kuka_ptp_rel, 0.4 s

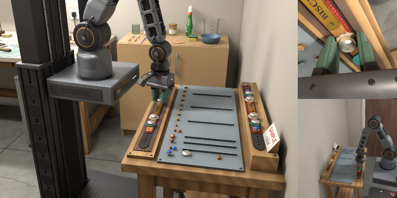R joints 2 23 142 1 15 -77, 339 -9 33, 0 0 -100, -96 26 0, 30. Torso joints 526. Base. Camera 654 -1089 528, -29 87 -41, 95 32 -1

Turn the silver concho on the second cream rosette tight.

PTP_REL {A1 -0.15, A2 0.10, A3 -0.07, A4 -0.50, A5 0.07, A6 -47.92}
